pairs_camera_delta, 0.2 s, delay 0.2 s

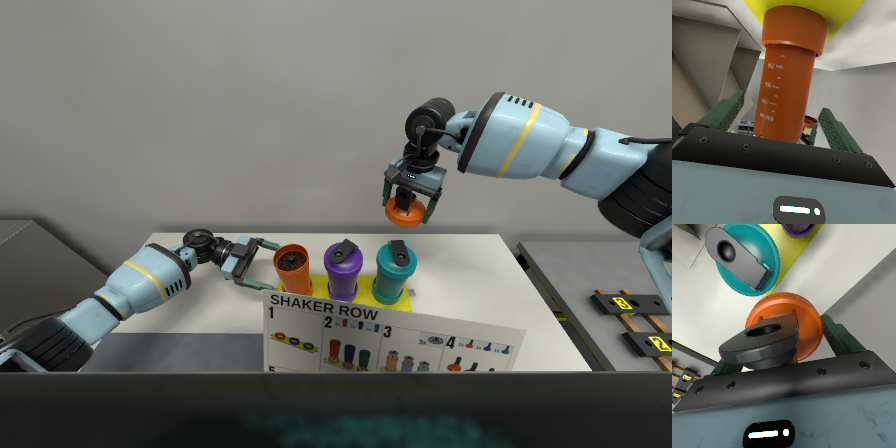R 172 -37 554, 0 71 71, -80 -42 43, 95. L -158 117 597, 96 28 4, 19 -73 65, 104. Base. Camera 616, 0 -71 -71

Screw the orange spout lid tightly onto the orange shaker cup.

R: position x=-120 y=+7 z=-5 rotation rx=-0.1 ry=-25.6 rz=-25.2 grip=-17 | L: position x=+54 y=+17 z=+3 rotation rx=-3.1 ry=+1.3 rz=-2.1 | base forward=+0 left=+0 turn_left=+0.0
